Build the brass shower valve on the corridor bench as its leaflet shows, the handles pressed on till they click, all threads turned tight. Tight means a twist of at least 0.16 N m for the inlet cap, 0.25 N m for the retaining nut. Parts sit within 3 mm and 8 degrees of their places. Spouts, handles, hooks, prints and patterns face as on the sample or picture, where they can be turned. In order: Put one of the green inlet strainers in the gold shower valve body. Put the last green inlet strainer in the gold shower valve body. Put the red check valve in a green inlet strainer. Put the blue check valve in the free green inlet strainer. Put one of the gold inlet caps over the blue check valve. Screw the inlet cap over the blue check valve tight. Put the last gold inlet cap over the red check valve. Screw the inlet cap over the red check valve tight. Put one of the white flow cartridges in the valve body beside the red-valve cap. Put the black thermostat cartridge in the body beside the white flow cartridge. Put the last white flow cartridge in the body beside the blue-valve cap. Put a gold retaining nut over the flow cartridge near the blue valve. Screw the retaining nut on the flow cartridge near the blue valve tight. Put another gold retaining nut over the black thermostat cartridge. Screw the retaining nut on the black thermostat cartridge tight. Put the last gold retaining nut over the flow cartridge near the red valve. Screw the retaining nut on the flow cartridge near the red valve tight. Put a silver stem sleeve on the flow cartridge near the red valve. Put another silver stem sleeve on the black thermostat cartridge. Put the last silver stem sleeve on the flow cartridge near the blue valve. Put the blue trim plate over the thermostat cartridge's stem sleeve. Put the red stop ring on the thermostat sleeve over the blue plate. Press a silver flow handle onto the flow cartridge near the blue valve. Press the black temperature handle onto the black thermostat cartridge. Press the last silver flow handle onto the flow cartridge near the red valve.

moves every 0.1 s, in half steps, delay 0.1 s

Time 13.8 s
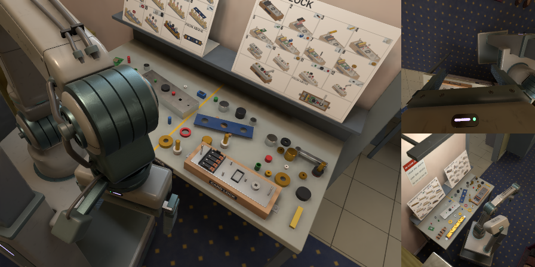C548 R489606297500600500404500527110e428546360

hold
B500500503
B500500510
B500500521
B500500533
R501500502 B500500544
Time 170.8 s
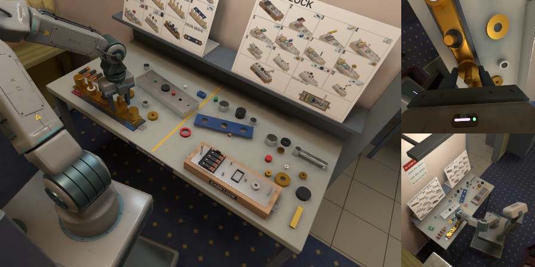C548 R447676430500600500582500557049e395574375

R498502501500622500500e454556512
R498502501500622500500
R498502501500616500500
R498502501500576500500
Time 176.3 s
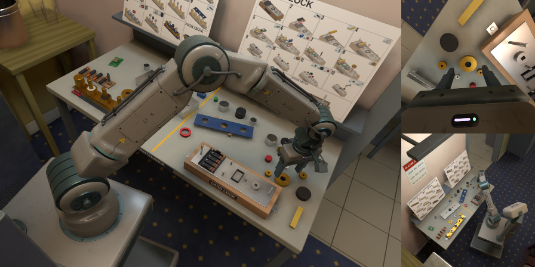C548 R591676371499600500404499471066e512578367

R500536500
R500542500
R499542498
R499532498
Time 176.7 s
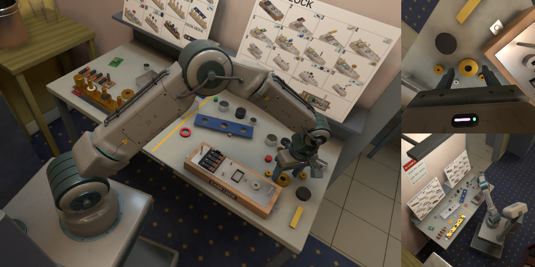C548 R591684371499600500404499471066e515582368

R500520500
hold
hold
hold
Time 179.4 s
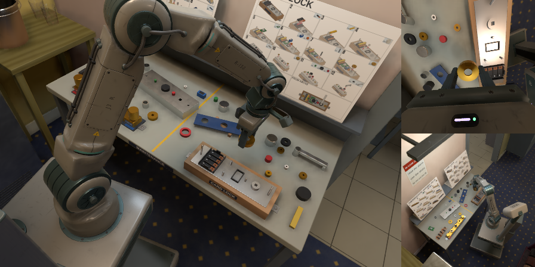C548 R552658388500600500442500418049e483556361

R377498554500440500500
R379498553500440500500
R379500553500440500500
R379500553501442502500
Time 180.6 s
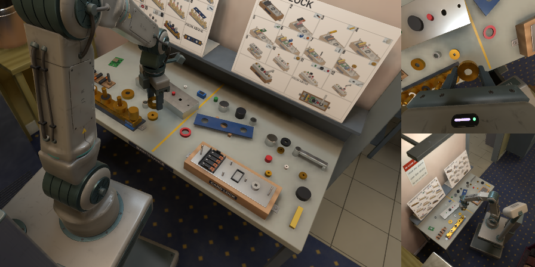C548 R477658421500600500563500422049e457547352

R379498553501442502500
R379498553501442502500
R380500555501442502500e478512544
R385504552500444500500e477516549
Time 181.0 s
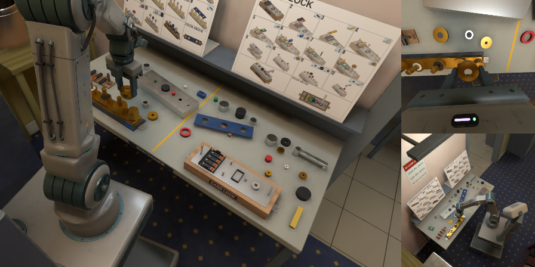C548 R452658432500600500589499455049e453549358

R395510546500448500500e480518550
R423518533500462500500
R451522523501476502500
R478516510501488502500
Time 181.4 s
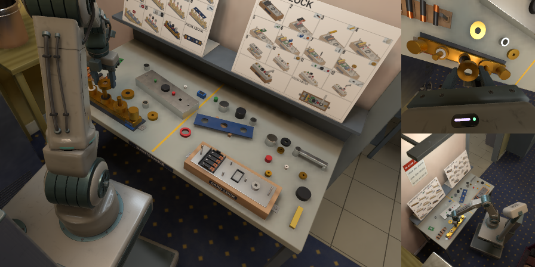C548 R433660440501600499599499486049e449552368

R495506503
hold
hold
hold
R502510499
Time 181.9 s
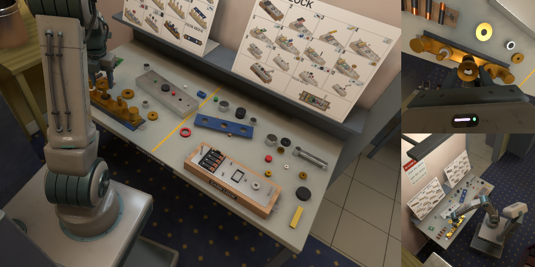C548 R431662441500600500599500489049e449553371

R503520501
R501534502
R500540500
R499544498
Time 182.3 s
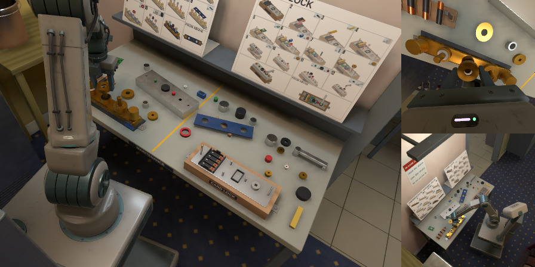C548 R431666441500600500599500489049e449554373

R499540498
R500528500
R500518500
R500508500
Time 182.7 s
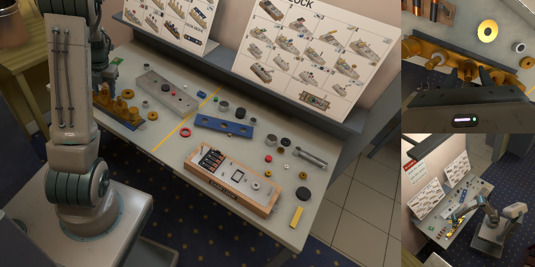C548 R431674441500600500599500489049e449557378

hold
R500502500
hold
R500502500500508500500
R500502500500548500500
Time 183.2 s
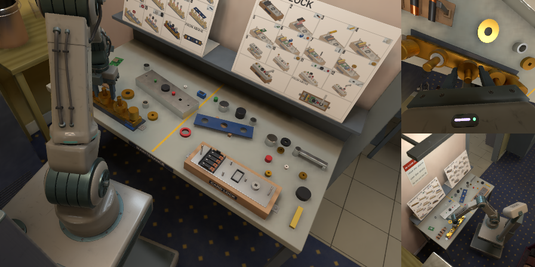C548 R431675441500600500599500489049e449557378

R500502500500594500500
R500502500500620500500
R500502500500626500500e466500496
R500502500500626500500
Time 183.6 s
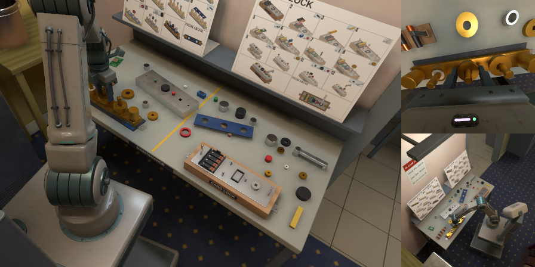C548 R431675441500600500572500431049e446557378

R500502500500626500500
R500502500500626500500
R500502500500626500500
R500502500500626500500e464504497
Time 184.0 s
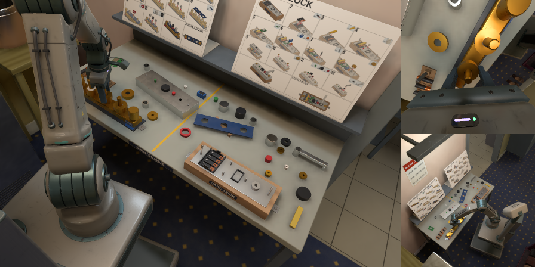C548 R431675441500600500493500400049e440557377

R500502500500626500500
R500502500500626500500
R501502502500626500500
R501502502500626500500
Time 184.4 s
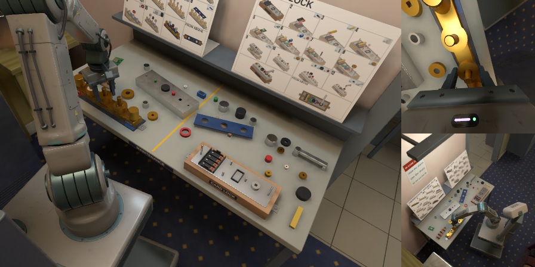C548 R431675441500600500418500442049e433557376

R501502502500626500500
R501502502500624500500e461508499
R501502502500624500500
R501502502500626500500
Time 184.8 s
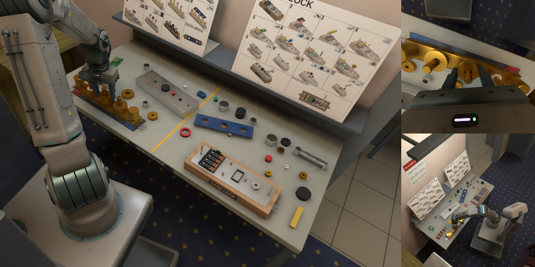C548 R431675441500600500404500526049e427558375

R501502502500626500500
R501502502500624500500
R501502502500624500500e453518498
R501502502500626500500
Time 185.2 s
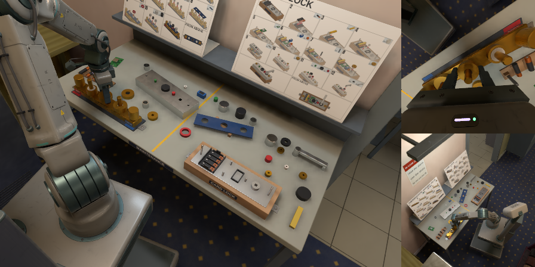C548 R431675441500600500459500591049e419560375

R503502501500626500500
R503502501500626500500
R503502501500624500500
R503502501499624498500e443534500
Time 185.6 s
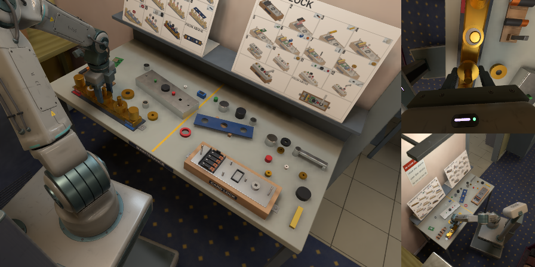C548 R431675441500600500545500589049e410564374

R502502499499624498500
R502502499500626500500
R502502499500626500500
R502502499500624500500e443546504
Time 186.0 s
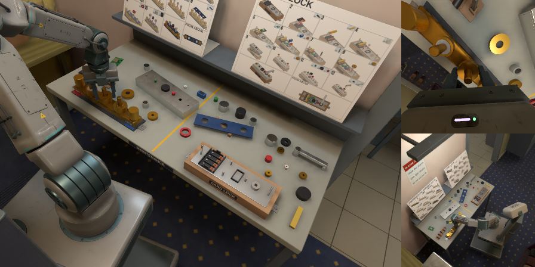C548 R431676441500600500598500522049e399570374

R502504499500616500510
R500502500500576500509
R500502500
hold
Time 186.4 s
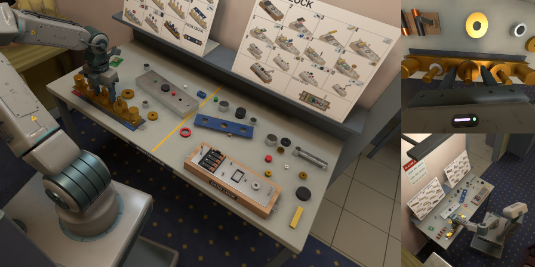C548 R432676441500600500590500457058e390578374

R500500500499492498500
R500500500499452498500
R500500500500410500500
R502500499501386502500
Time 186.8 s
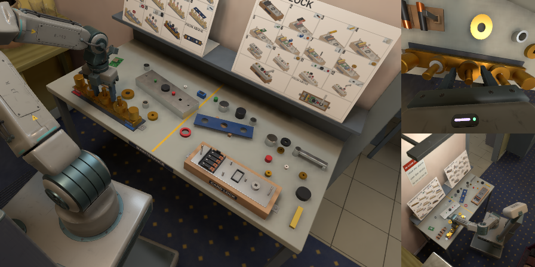C548 R431676441501600499597499477058e390577374

R502498499500382500500
R500498500500382500500
R500498500500382500500e546470500
R500500500500380500500
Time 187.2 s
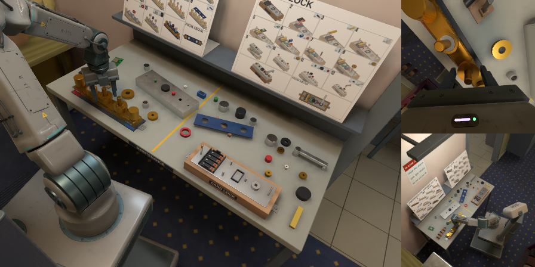C548 R431676441500600500582500557058e401569374

R500500500500380500500
R502500499500382500500
R502498499500382500500
R500498500500382500500
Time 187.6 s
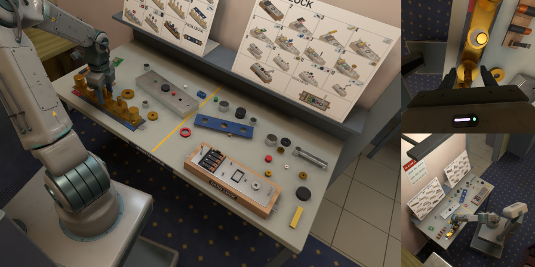C548 R432676441500600500512500599058e411563374

R500498500500382500500
R501500502500382500500e534490504
R502500499500382500500
R500500500500382500500
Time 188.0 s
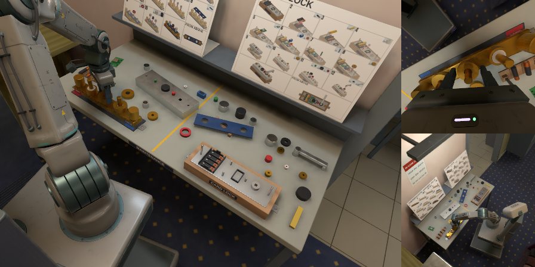C548 R431676441500600500434500575058e420560375

R502500499499382498500
R500500500499382498500
R500500500500382500500
R500500500500380500500
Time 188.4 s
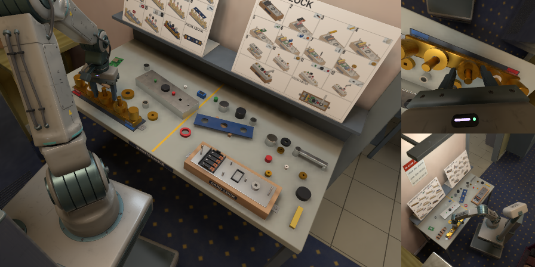C548 R431676441500600500400500500058e427558376

R502498499500380500500e527496503
R500498500500382500500
R500500500500382500500
R500500500500382500500
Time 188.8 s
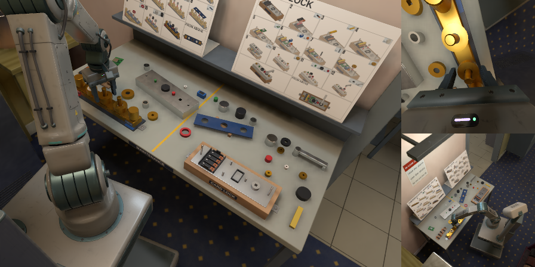C548 R431675441500600500433500425058e433557376

R500500500500382500500
R500500500500382500500
R502500499500382500500
R500500500500382500500e520500503
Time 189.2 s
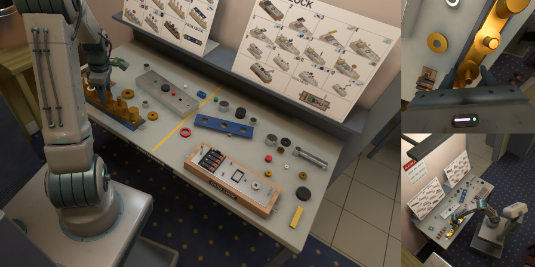C548 R431676441500600500511500401058e440557377

R500498500500380500500
R499500498500380500500
R502500499500382500500
R502500499500382500500
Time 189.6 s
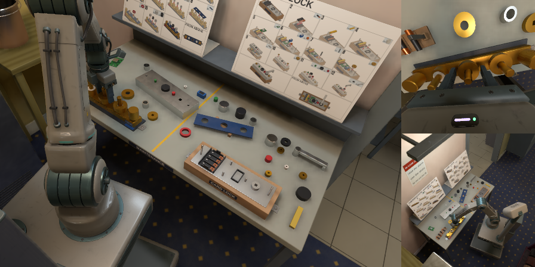C548 R431675441500600500582500443058e445557378

R500498500500390500460
R500500500500428500460
R500500500500472500460
R500500500500496500490
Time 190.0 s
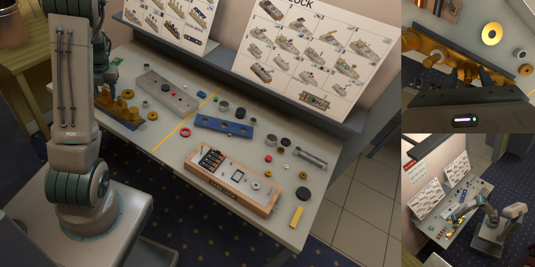C548 R431675441500600500600500502049e450557379

R500500500500500500490
R500500500500500500490
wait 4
R500500500500548500500
R500500500500598500500e471498498
R500502500500622500500
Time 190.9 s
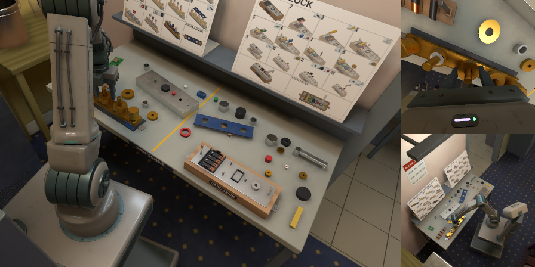C548 R431675441500600500598500481049e450557379

R500502500500622500500
R500502500500624500500
R500502500500624500500
R500502500500624500500
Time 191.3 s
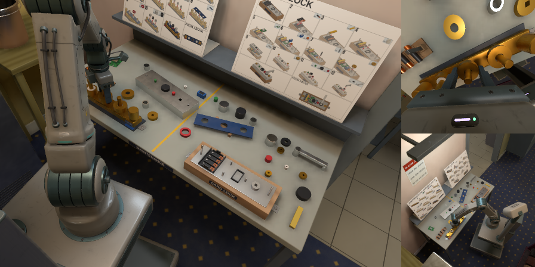C548 R431675441500600500549500413049e443557378

R500502500500624500500e466502496
R500502500500624500500
R500502500500622500500
R500502500500622500500
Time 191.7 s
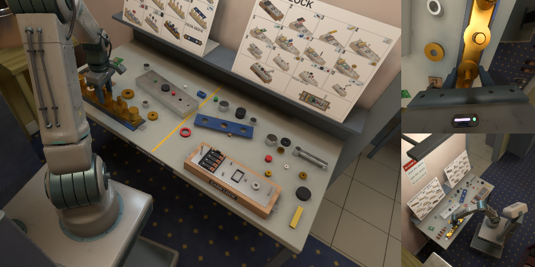C548 R431675441500600500464499407049e437557377

R500502500500624500500
R500502500500624500500
R501502502500624500500e462506498
R501502502500624500500
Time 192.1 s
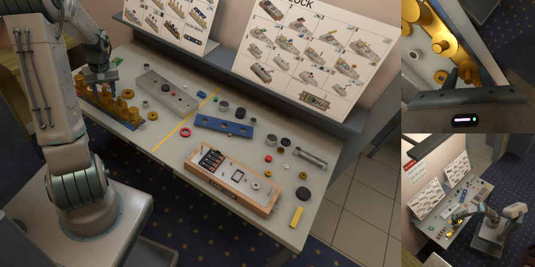C548 R431676441500600500405500468049e432557376

R501502502500624500500
R501502502500624500500
R501502502500624500500
R501502502500624500500e457514496
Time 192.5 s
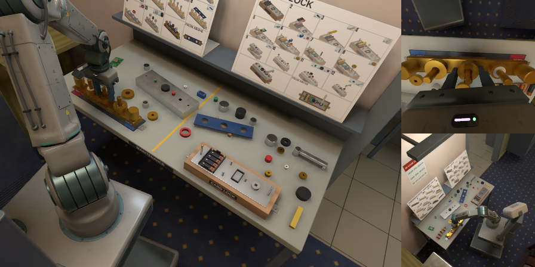C548 R431676441500600500415500553049e424559375

R501502502500624500500
R503502501500624500500
R503502501500624500500
R503502501499624498500e449522498
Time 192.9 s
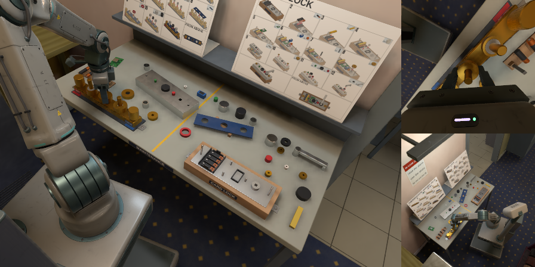C548 R431676441499600500487500599049e416561375

R503502501499624498500
R503502501499624498500
R502502499500622500500
R502502499499622498500e443536500
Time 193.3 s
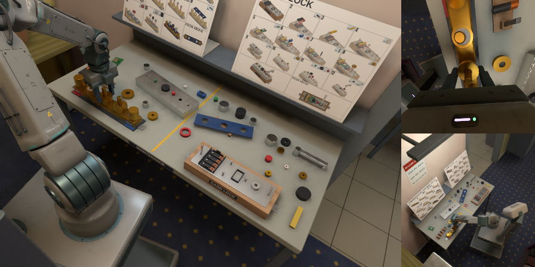C548 R431676441500600500575500566049e404567374

R502502499499624498500
R502502499499624498500
R502502499500616500510
R502502499500576500509
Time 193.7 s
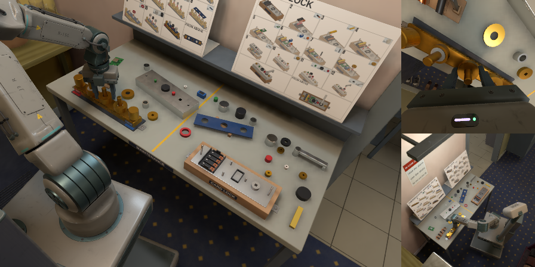C548 R432676441500600499600500495049e396573374

R500502500
hold
R500500500500492500500
R500500500500450500500
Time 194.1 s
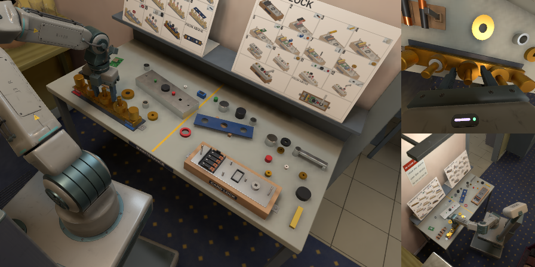C548 R432676441500600499596500473058e392576374

R502500499500406500500e531472499
R502498499500382500500
R500498500500378500500
R500498500500376500500
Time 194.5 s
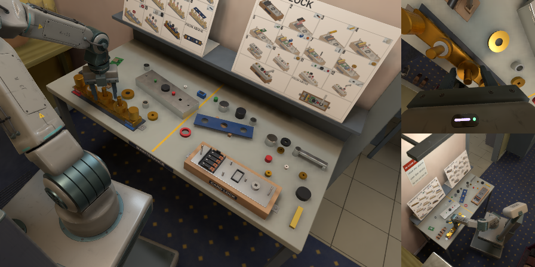C548 R431676441500600499593500537058e398572374

R500500500500376500500
R500500500500376500500
R500500500500376500500e547476502
R502498499500378500500
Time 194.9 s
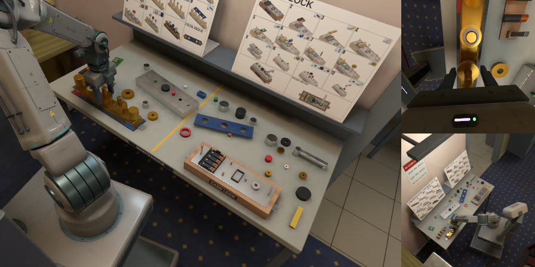C548 R431676441500600500531500595058e409565374

R502498499500378500500
R500498500500376500500
R500500500500376500500
R500500500498378501500e537490505
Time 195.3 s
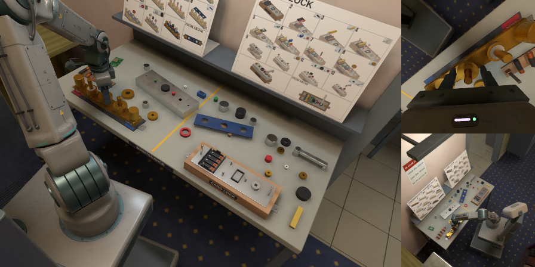C548 R431676441501600500446500584058e418560375

R501500502498378501500
R500500500500376500500
R502498499500376500500
R501498497500376500500
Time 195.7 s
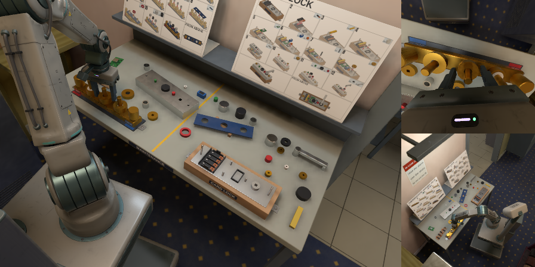C548 R431676441500600500401500512058e426558376

R500500500500378500500e527496503
R500500500500378500500
R500500500500376500500
R500498500500376500500
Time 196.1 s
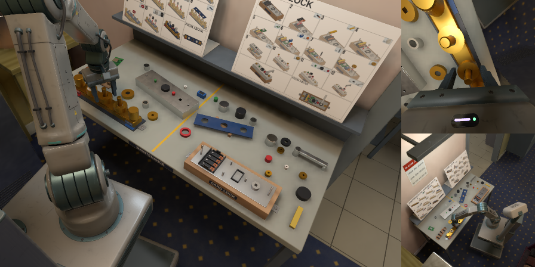C548 R431676441500600500427500432058e432557376

R500500500500378500500
R500500500500378500500
R500500500500376500500
R500498500500376500500e523500504
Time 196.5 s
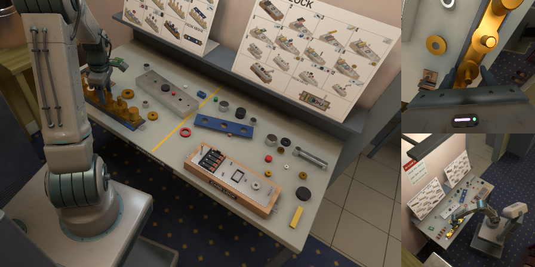C548 R431676441500600500506500400058e439557377

R500498500500376500500
R500500500500378500500
R502500499500378500500
R502500499500376500500
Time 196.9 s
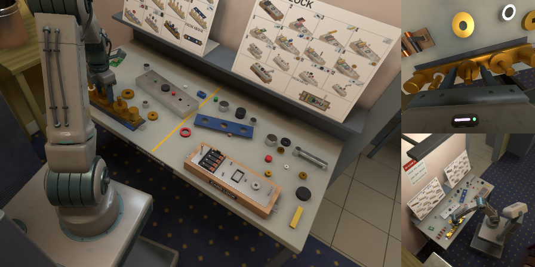C548 R431675441500600500580500440058e445557378

R500500500500384500460
R500500500500426500460
R500500500500470500460
R500500500500496500490
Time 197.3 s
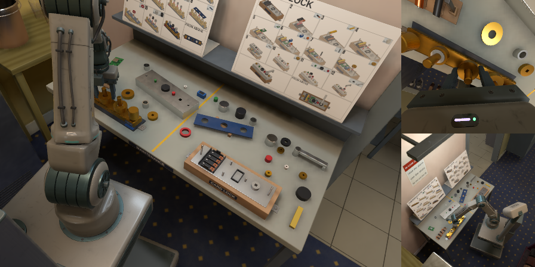C548 R431675441500600500600500502049e450557379

R500500500500502500490
R500500500500502500490
R502500499500500500500
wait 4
R500500500500548500500e482498496
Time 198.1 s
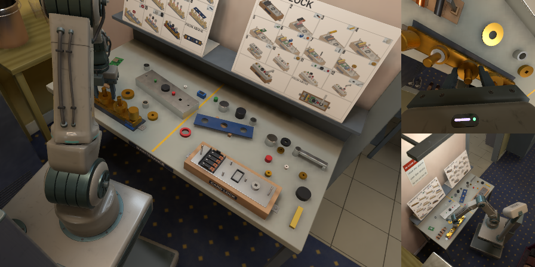C548 R431675441500600500600500503049e450557379

R500500500500598500500
R500500500500622500500
R500500500500624500500
R500500500500624500500
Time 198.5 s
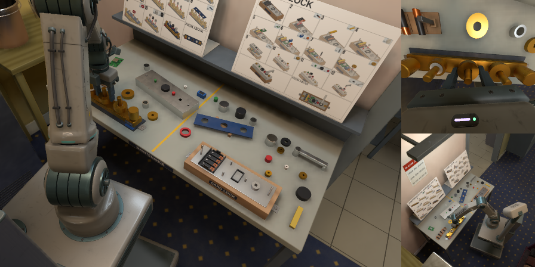C548 R431675441500600500587500451049e446557378

R500500500500624500500
R500500500500622500500e466500496
R500500500500622500500
R500500500500624500500
